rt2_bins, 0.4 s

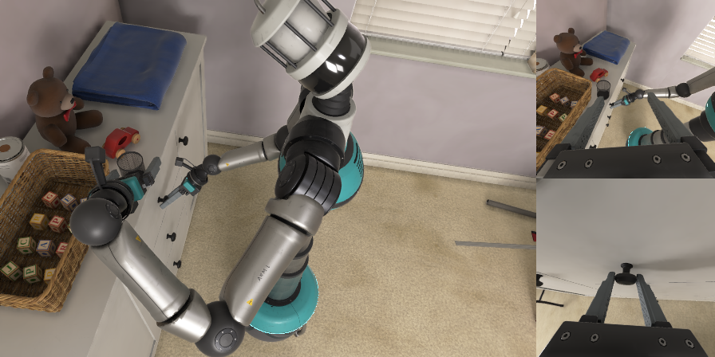R 454 -42 92, 63 40 -66, 11 -89 -43, 38. L 366 185 585, 22 -82 -52, -86 -41 29, 80. Camera 58 597 1199, 5 -61 -79, -97 -22 10

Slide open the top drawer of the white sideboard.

0 87 123 128 128 128 128 165 128 128 128 128 128 128 0
